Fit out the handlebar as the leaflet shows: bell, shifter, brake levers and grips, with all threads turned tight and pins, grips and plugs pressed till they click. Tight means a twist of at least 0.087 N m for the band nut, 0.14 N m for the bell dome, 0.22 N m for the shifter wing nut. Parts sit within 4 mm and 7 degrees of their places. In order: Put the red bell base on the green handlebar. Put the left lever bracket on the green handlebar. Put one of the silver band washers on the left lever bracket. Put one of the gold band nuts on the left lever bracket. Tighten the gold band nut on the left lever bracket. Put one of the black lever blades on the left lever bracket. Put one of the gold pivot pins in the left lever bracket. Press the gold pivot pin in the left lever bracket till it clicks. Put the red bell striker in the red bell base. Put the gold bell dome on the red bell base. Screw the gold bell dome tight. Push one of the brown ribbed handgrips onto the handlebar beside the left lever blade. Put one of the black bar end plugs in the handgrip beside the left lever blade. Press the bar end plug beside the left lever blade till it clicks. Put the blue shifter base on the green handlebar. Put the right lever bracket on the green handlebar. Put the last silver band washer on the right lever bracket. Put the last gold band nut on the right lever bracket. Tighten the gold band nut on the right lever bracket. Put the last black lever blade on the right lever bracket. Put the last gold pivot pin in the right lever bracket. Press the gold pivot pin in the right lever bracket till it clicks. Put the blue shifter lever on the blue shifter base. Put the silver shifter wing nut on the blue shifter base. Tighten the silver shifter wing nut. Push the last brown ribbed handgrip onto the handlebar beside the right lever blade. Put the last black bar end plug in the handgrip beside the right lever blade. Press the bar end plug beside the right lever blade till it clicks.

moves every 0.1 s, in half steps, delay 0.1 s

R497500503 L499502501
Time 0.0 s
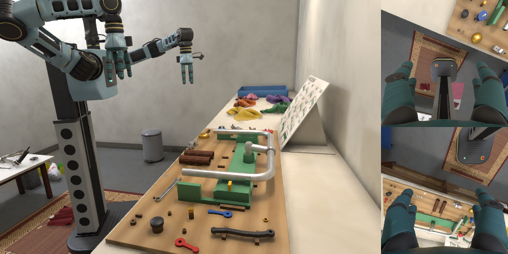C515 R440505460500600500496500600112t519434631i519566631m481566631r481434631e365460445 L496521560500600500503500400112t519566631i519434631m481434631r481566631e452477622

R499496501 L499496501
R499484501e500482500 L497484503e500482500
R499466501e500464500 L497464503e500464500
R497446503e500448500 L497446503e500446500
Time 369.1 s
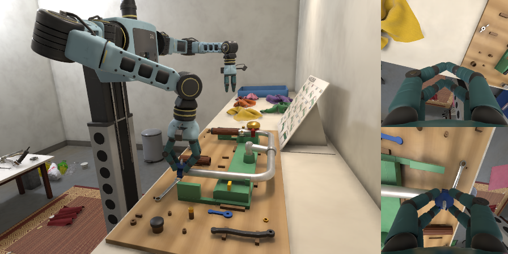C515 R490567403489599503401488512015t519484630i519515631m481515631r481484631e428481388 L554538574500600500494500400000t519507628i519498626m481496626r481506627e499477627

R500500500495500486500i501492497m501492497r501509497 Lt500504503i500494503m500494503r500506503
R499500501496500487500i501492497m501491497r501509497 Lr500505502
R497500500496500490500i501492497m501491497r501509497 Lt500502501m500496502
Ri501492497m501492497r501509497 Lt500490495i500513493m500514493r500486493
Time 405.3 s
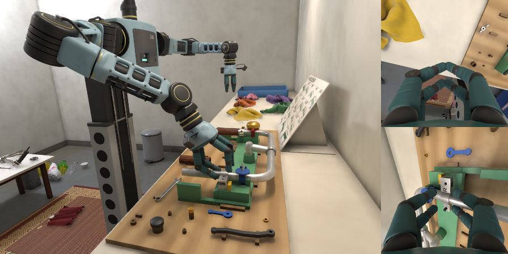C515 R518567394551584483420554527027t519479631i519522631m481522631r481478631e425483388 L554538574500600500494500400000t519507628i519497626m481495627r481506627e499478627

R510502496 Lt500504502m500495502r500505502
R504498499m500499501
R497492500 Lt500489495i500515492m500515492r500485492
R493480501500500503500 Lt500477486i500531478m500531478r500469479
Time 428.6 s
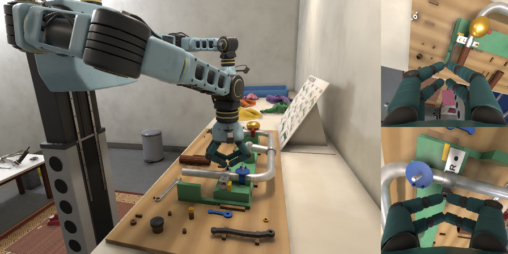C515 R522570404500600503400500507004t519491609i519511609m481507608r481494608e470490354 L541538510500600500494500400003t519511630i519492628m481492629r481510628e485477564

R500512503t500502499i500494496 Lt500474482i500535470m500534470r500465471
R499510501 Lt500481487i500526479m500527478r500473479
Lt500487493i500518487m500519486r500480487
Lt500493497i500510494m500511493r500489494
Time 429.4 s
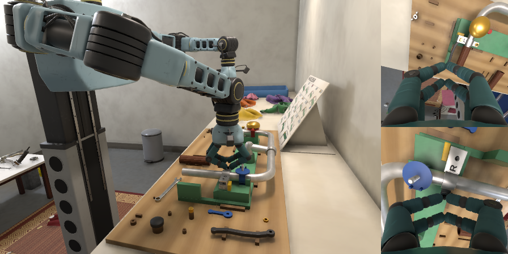C515 R522572404500600503400500507004t519490610i519510609m481507608r481494608e470490354 L541538510500600500494500400000t519510629i519494627m481493628r481509628e485477564

Lt500489495i500515493m500515492r500485493
Lt500477487i500531479m500531478r500469479
Lt500474482i500534470m500535470r500465470
Lt500480487i500527478m500527478r500472478
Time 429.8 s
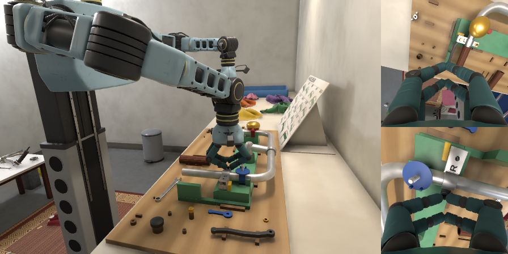C515 R522572404500600503400500507004t519490610i519510609m481507608r481494608e470490355 L541538510500600500494500400000t519507628i519498626m481496626r481506627e485477564

Lt500486492i500519486m500520486r500480486
Lt500492496i500510493m500511493r500488493
Lt500499500i500501499m500502499r500497499
Lt500504503i500494503m500494503r500505503
Lt500504502
Rt500503498i500496498
Rt500501499i500498499m500499500r500501500 Lt500491496i500511494m500512494r500488494
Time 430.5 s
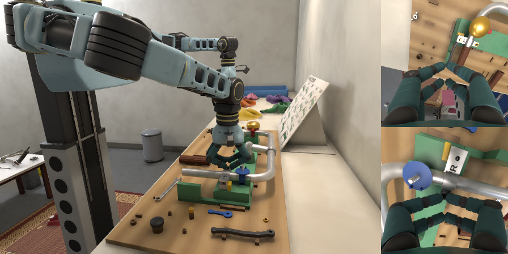C515 R522572404500600503400500507004t519490610i519510609m481507608r481494608e470490355 L541538510500600500494500400002t519511630i519493628m481491629r481510629e485477564

Rt500499500i500501500m500501500r500499500 Lt500479488i500528481m500529480r500471480
Rt500497500i500503500m500503500r500497500 Lt500473482i500536470m500537469r500463469
Rt500495500i500505500m500505500r500495500 Lt500479487i500529478m500529477r500471477
Rm500505500r500495500 Lt500485491i500521486m500522485r500478485
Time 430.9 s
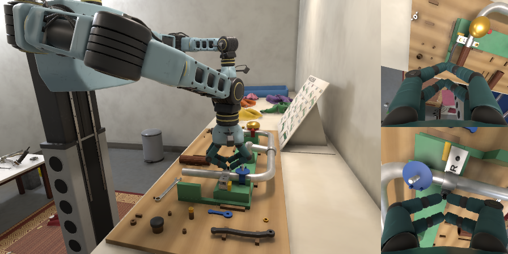C515 R522572404500600503400500507007t519488610i519512609m481508608r481492608e470490355 L541538510500600500494500400000t519507628i519498626m481496626r481506627e485477564

Ri500502500m500505501r500495501 Lt500491496i500512493m500513492r500486492
Lt500498499i500503498m500504498r500496498
Lt500504502i500494503m500495503r500505502
Lm500495502
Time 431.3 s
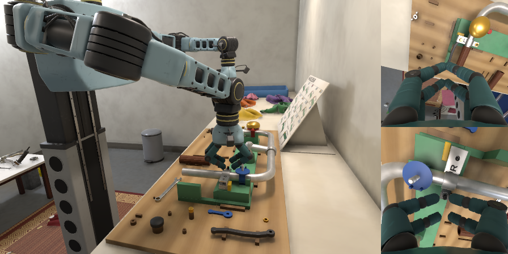C515 R522572404500600503400500507014t519485610i519514609m481513609r481487609e470491355 L541538510500600500494500400000t519508629i519496626m481495627r481507627e485477564

Li500496502
Lt500491496i500511494m500512494r500488494
Lt500479488i500528481m500529481r500471481
Lt500474482i500535470m500536470r500464470
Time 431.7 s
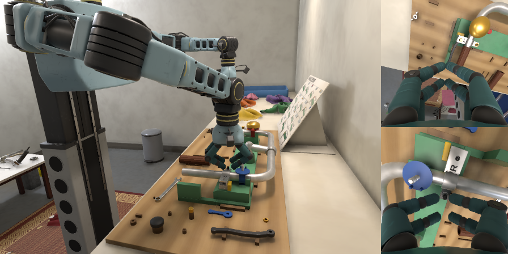C515 R522572404500600503400500507014t519485610i519514609m481514609r481486609e470491355 L541538510500600500494500400000t519507629i519496627m481495627r481507627e485477564

Lt500480487i500528478m500529477r500471478
Lt500486492i500520486m500521485r500479486
R497496503 Lt500492496i500512492m500513492r500487492
R497488503 Lt500499500i500503498m500504498r500496498
R500478503 Lt500505502i500494502m500495502r500505502
R500466503 Lm500495502r500505502
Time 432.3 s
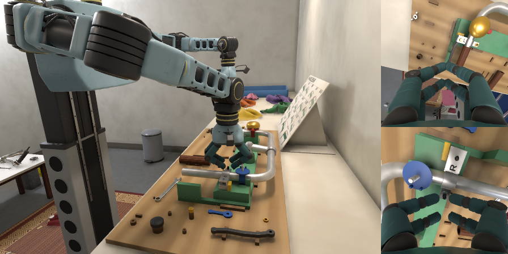C515 R522571404500600503400500507014t519485610i519514609m481514609r481486609e470490354 L541538510500600500494500400000t519508628i519496626m481495627r481507627e485477564

R500464503 Lt500502501i500498502m500498501r500502501
R500468503 Lt500487493i500517490m500518489r500482489
R499478501500500500500 Lt500475485i500533476m500533475r500467476
Lt500475483i500533472m500533472r500467472
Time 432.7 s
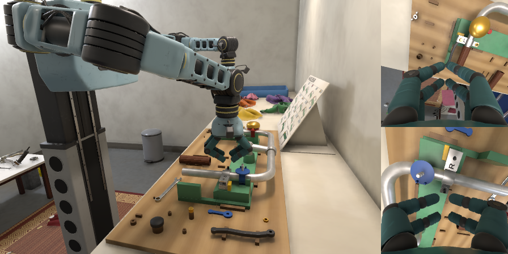C515 R522566404500600503400500507014t519485610i519514609m481514609r481486609e470488353 L541538510500600500494500400000t519508629i519496627m481495627r481507627e485477564

Lt500482489i500524481m500525481r500475481
Lt500488494i500516489m500517489r500482489
Lt500494497i500508495m500509494r500491495
Lt500501501i500499500m500499500r500500501
Lt500505503i500494503m500495503r500505503
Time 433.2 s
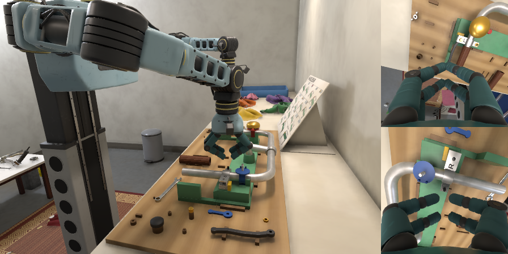C515 R522565404500600503400500507014t519485610i519514609m481514609r481486609e470487353 L541538510500600500494500400000t519508628i519497626m481495627r481506627e485477564

Lt500504502
Lt500502501
Lt500487493i500516490m500517490r500483490
Lt500476485i500532476m500532475r500468476
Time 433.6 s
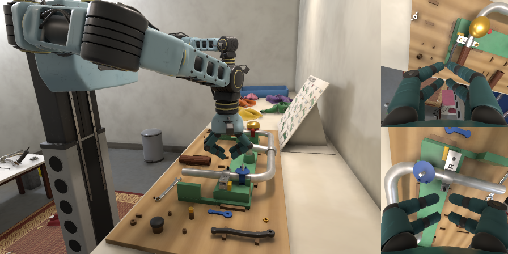C515 R522565404500600503400500507014t519485610i519514609m481514609r481486609e470487353 L541538510500600500494500400003t519511630i519492628m481492629r481510629e485477564

Lt500475482i500534470m500534469r500465470
Lt500482489i500526481m500526480r500474480
Lt500488494i500518489m500518488r500482488
Lt500494497i500509495m500510494r500490494
Lt500501501i500501500m500501500r500499500
Lt500505503i500494503m500494503r500505503
Lt500504502
Lt500502501i500496502m500497501
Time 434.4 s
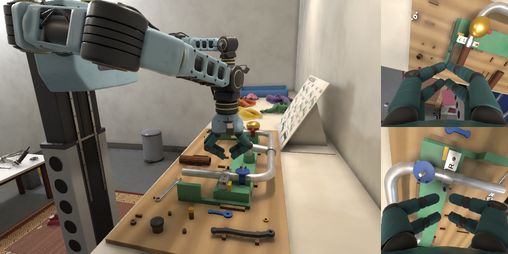C515 R522565404500600503400500507014t519485610i519514609m481514609r481486609e470487353 L541538510500600500494500400000t519510630i519494627m481493628r481509628e485477564

Lt500488493i500516490m500517490r500483490
Lt500476485i500532476m500533476r500467476
Lt500474482i500534470m500534470r500465470
Lt500482489i500525481m500526480r500474480
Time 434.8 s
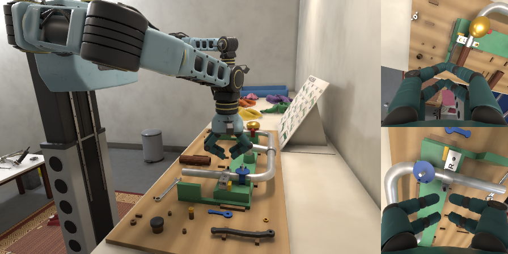C515 R522565404500600503400500507014t519485610i519514609m481514609r481486609e470487353 L541538510500600500494500400000t519508628i519497625m481496626r481507627e485477564

Lt500488494i500517489m500518488r500481488
Lt500494497i500509495m500510494r500490494
Lt500500501i500500501m500501500r500499500
Lt500505502i500494503m500494503r500505502
Lt500504502
Lt500502501m500496502
Lt500487494i500516491m500517490r500483491
Lt500476485i500532477m500533476r500468477
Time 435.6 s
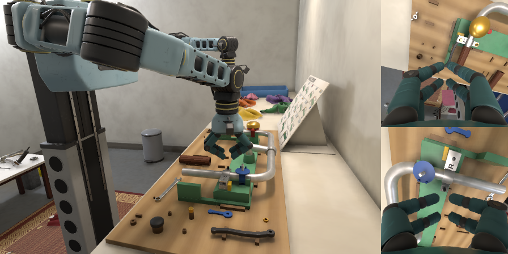C515 R522565404500600503400500507014t519485610i519514609m481514609r481486609e470487353 L541538510500600500494500400003t519511630i519493628m481491629r481510628e485477564

Lt500474482i500534471m500535470r500465471
Lt500482489i500525481m500526480r500474481
Lt500488493i500518488m500518487r500481488
Lt500494497i500509494m500510494r500490494
Lt500500501i500501500m500501500r500499500
Lt500504503i500494503m500495503r500506503
Lt500504502m500495502
Lt500502501
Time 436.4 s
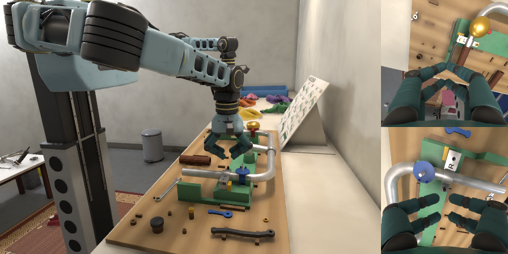C515 R522565404500600503400500507014t519485610i519514609m481514609r481486609e470487353 L541538510500600500494500400000t519509629i519495627m481494628r481508628e485477564

R503496494503496500500t500499499i500502500m500502500r500498500 Lt500488493i500516490m500517490r500483490
R508488479504492502500 Lt500476485i500532476m500533476r500467476
R518478451507484502500 Lt500474482i500534470m500534470r500465470
R529470416513476502500 Lt500481488i500526480m500526479r500473479
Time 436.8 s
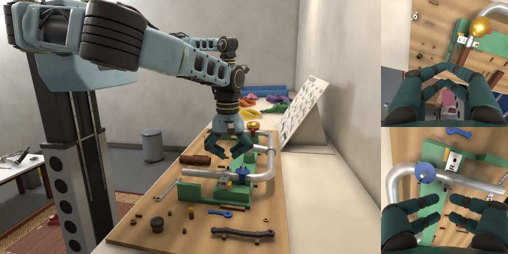C515 R523564403500600504400500505015t519484609i519516609m481515609r481485609e469487352 L541538510500600500494500400000t519507628i519497626m481496626r481506627e485477564

R537480390515468502500 Lt500487493i500518488m500519487r500480487
R542506377518464502500 Lt500493497i500510494m500510494r500489494
R541542381518464502500 Lt500500501i500501500m500501500r500498499
R536578397516468499500 Lt500505502i500494503m500494503r500505502
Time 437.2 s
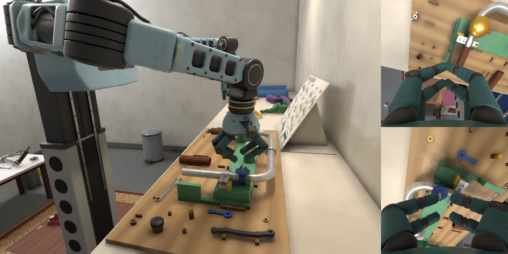C515 R528561388497599512401498490016t519484609i519516609m481516609r481484609e466486347 L541538510500600500494500400000t519507628i519497625m481496626r481506627e485477564

R528592418513474499500 Lt500504502
R518586440509482498500 Lr500503502
R510562464 Lt500489494i500514492m500515491r500485492
R505536482500494497500 Lt500476486i500531478m500531478r500469479
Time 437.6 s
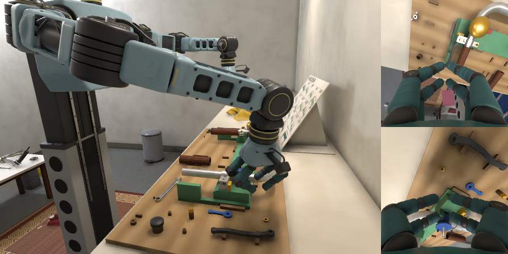C515 R533573373493598520403499474016t519484609i519516609m481516609r481484609e466493350 L541538510500600500494500400003t519512630i519492628m481491629r481511629e485477564

Lt500474482i500534471m500535470r500465471
R499508501 Lt500481488i500526480m500527480r500473480
Lt500487493i500518488m500519487r500480487
Lt500493497i500510494m500511494r500489494
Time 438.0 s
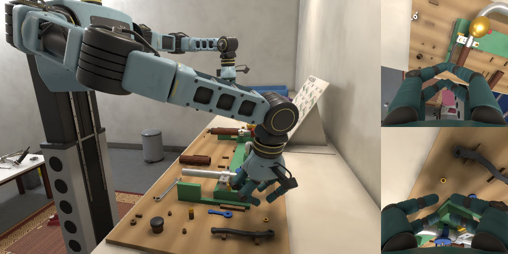C515 R534577370494598520404500471016t519484609i519516609m481516609r481484609e467496352 L541538510500600500494500400000t519507628i519498625m481496626r481506627e485477564

Lt500499500i500501499m500502499r500498499
Lt500504502i500493503m500494503r500505503
Li500494503
Lm500496502
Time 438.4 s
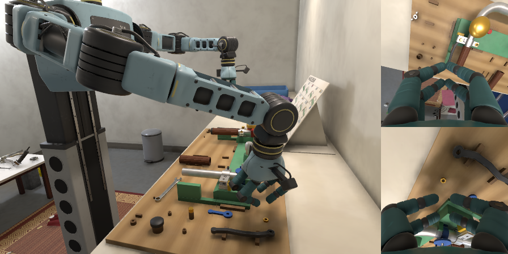C515 R534578370494598520404500471016t519484609i519516609m481516609r481484609e467496352 L541538510500600500494500400000t519510629i519494627m481493628r481509628e485477564

Lt500490496i500513494m500514493r500486493
Lt500478487i500530479m500530479r500470479
Lt500474482i500535470m500535470r500465470
Lt500481487i500527478m500528478r500472478
